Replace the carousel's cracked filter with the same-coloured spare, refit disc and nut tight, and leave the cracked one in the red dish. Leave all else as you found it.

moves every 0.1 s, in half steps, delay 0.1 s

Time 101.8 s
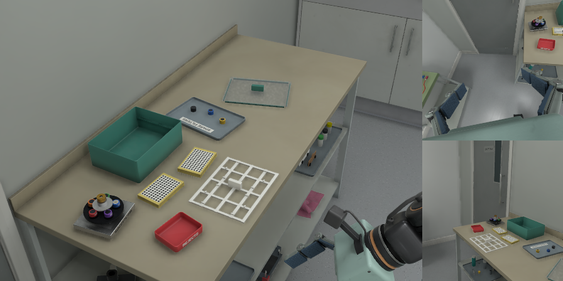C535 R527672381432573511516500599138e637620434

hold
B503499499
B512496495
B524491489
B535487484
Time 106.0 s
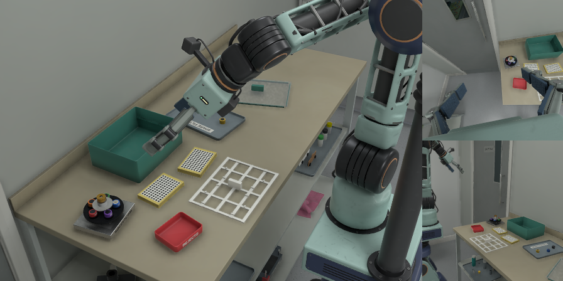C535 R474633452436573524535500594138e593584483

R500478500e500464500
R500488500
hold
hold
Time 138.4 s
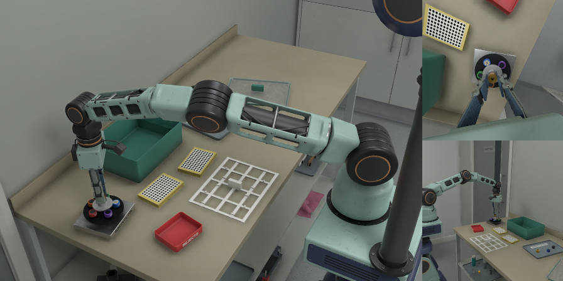C535 R418730515500600500516500401023e496641481

R497500497500382500500
R497500497501382502500
R497500497500384500500
R497500497500382500500
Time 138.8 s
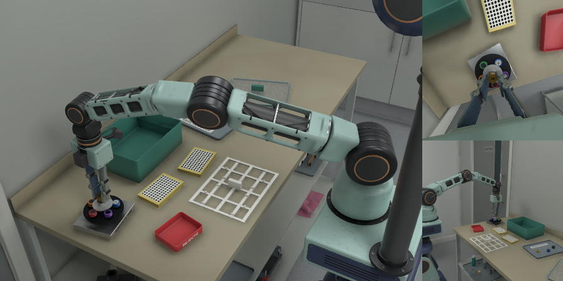C535 R418730515500600500587500451023e497640483

R497500497500380500500
R497500497500380500500e505496509
R499500496500382500500
R499500496500392500500
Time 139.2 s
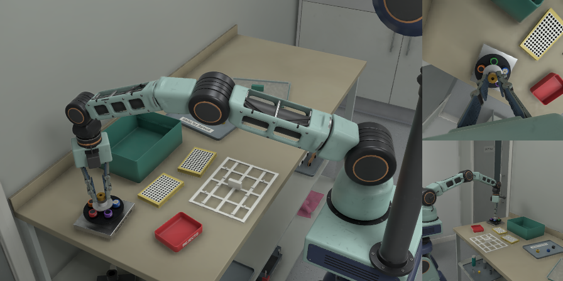C535 R417730515500600500592500538023e498639486

R500500497500432500500
hold
R499500498499496498500
hold
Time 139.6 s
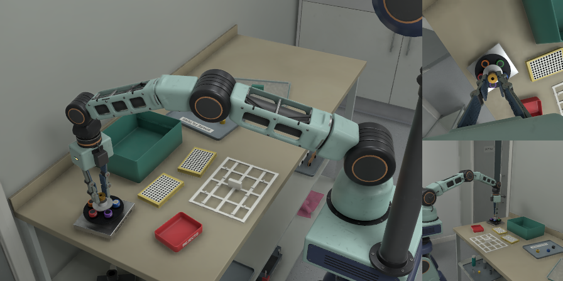C535 R417730515500600501569500572023e498638488

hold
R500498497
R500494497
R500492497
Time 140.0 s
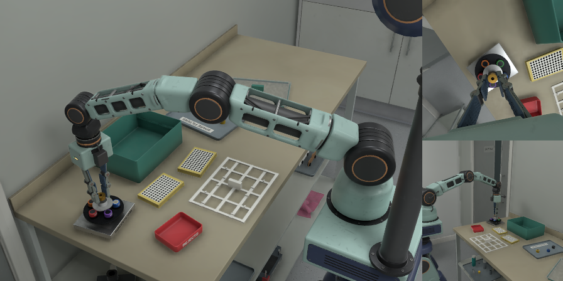C535 R417729515500600500569500573023e498639488

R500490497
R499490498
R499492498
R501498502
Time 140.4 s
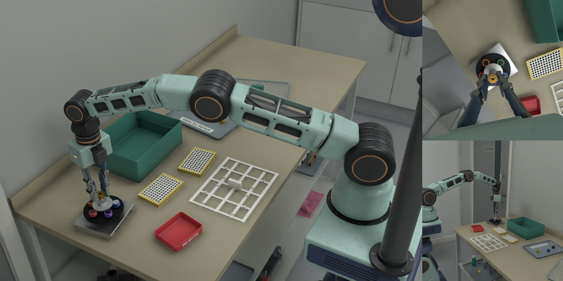C535 R417727514500600500569500573024e498638488

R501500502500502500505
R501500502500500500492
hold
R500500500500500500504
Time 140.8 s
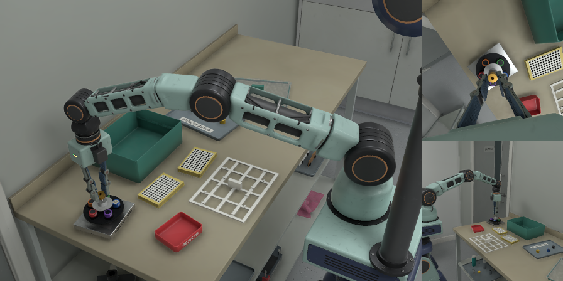C535 R418727515500600500569500573024e499638488

hold
hold
hold
R500486500500508503500
R503472497500518503500
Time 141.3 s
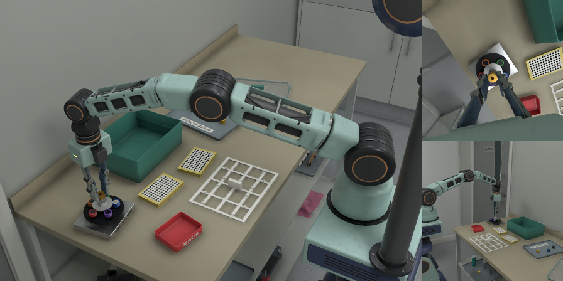C535 R417727514500600500569500572024e499638488

R515474484500536503500
R529490467498554501500
R540496452498570504500e524428448
R548498445497582505500e530426437
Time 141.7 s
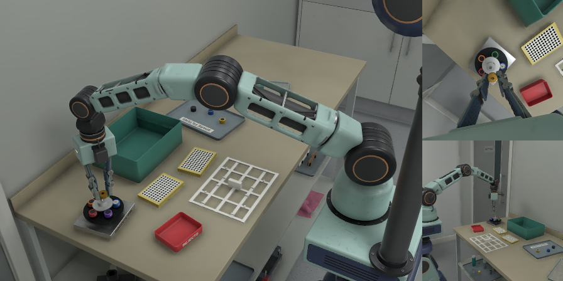C535 R422723509497600500589503545024e502628484

R551498443497586505500
R551500443498586504500
R549504444498586504500
R545510451497586505500
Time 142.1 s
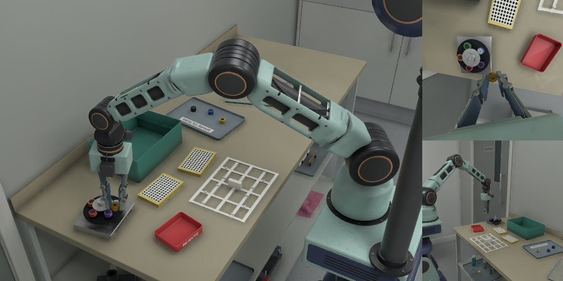C535 R433723497492600501598508482024e509613470

R537522460495588504500e513488439
R528536471495586504500
R516554481498586504500
R508562491498584504500
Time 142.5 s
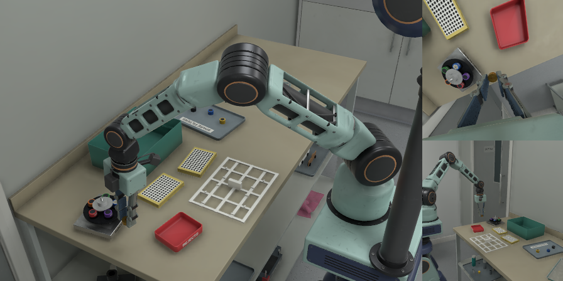C535 R440731488490599505559510420024e511611455

R505564496498580504500
R501560502500570506500
R500548500500554506500e481540472
R500534500498536504500e487528479
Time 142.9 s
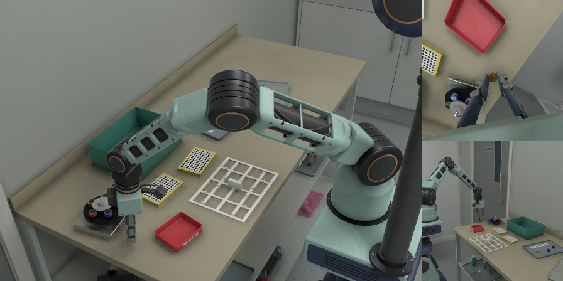C535 R441744488491599509510510401024e506620448

R500524500500520503500
R500516500498508501515
R500508500
R500502500500500500500
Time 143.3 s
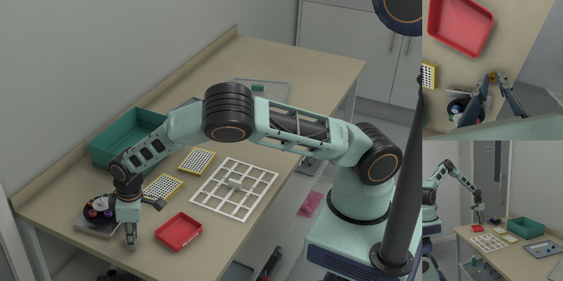C535 R441748488491599509501509400026e505623447

hold
hold
hold
R500482500498502501503
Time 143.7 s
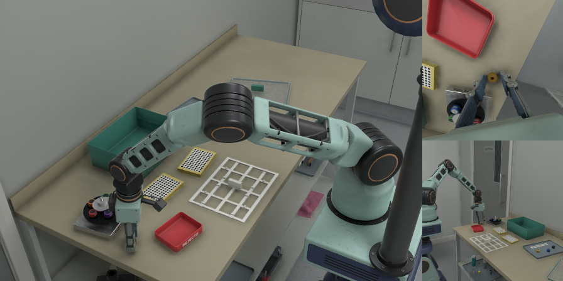C535 R441748488491599510501510400039e505623447

R500464500498510504500
R500460500494530508500
R500462500489550515500
R498458501484568519500
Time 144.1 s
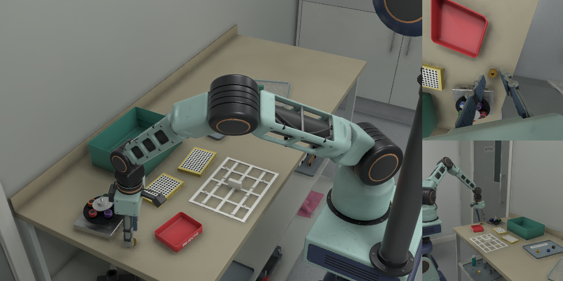C535 R441741488488599508484506401042e507619447

R500452500483578523500e531464489
R498452501481582524500e532464485
R495454504478582524500e529468485
R491460511476582524500e522476492
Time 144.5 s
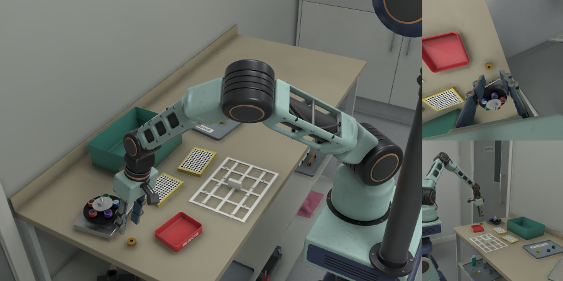C535 R440731488474597505432486428042e514611445

R487470516474580522500
R480478523470580523500
R477486528467578523500
R472494535464578523500e493502522
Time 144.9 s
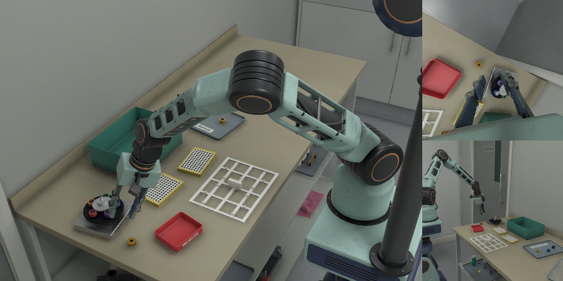C535 R437725492461592505409462485042e517606445

R468498536463576524500e487508525
R467500539460576524500
R470500542459572522500
R470500542456570522500
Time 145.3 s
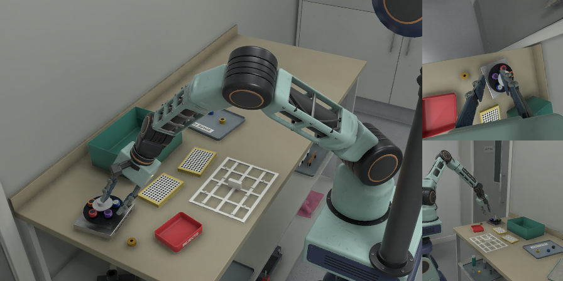C535 R430724500449586505426453549042e515607451

R470500542451572523500e484510540
R470500542450570525500e485512537
R470500539450566525500e486512536
R475502535453560522500
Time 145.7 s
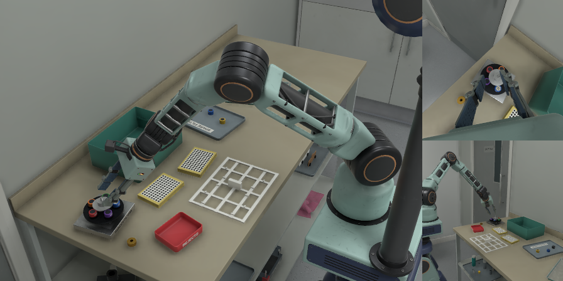C535 R423724509437578505473472592042e512609459

R483506526460550518500
R491508513472536514500
R497508505481522509500
R500506503491510505500
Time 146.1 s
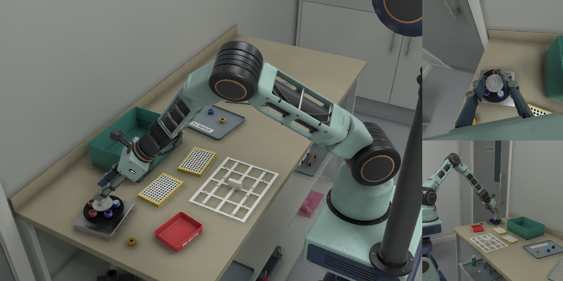C535 R419725514430571508508497600042e509612465

R500504500
R500502497500500500500
hold
hold
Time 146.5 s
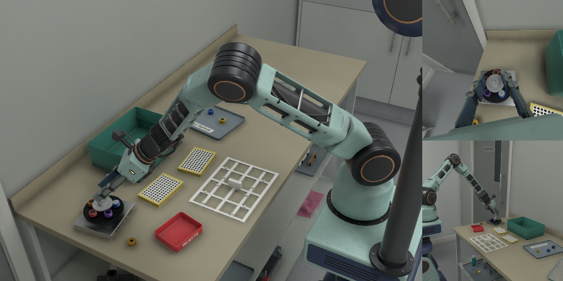C535 R419726515429570508511500599042e509612466

R496512498
R495522497
R495526497
R497522497
R499520498
